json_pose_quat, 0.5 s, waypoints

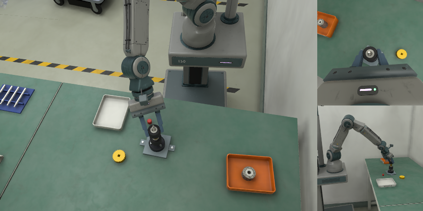R 605 -130 924, 54 24 -81, 39 -92 -1, 40. Camera 994 -3 1702, -53 -13 -84, -11 99 -8
{"arm": {"position": [0.605, -0.130, 0.924], "rotation": [0.067, -0.931, -0.189, -0.304], "gripper": 0.040}}

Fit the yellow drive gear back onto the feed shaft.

{"arm": {"position": [0.605, -0.131, 0.927], "gripper": 0.058}}
